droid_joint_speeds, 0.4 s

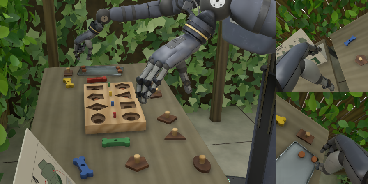R joints 14 66 -13 70 62 -47 9, 522 -635 58, 0 0 -100, 94 -34 0, 17, tips 15 24 124, 15 69 126, 7 43 74, -9 40 66, -21 39 60. L joints 80 64 -69 104 68 -72 36, 580 310 271, 0 0 -100, -100 9 0, 96, tips 15 12 123, 21 -106 124, 4 -106 125, -13 -107 122, -28 -104 102. Torso joints 720. Base. Camera 933 959 594, -37 -84 -40, -92 40 1

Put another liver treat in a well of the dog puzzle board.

[-0.02, -0.10, -0.03, -0.11, -0.04, 0.11, -0.06, 0.82, 0.000, 0.000, 0.000, 0.000, 0.000, 0.000, 0.000, 0.000, 0.000, 0.000, 0.000, 0.000, 0.000, 0.000, 0.000, 0.00, 0.00, 0.00, 0.00, 0.00, 0.00, 0.00, 0.00, 0.000, 0.000, 0.000, 0.000, 0.000, 0.000, 0.000, 0.000, 0.000, 0.000, 0.000, 0.000, 0.000, 0.000, 0.000, 0.000, 0.000, 0.000, 0.000]
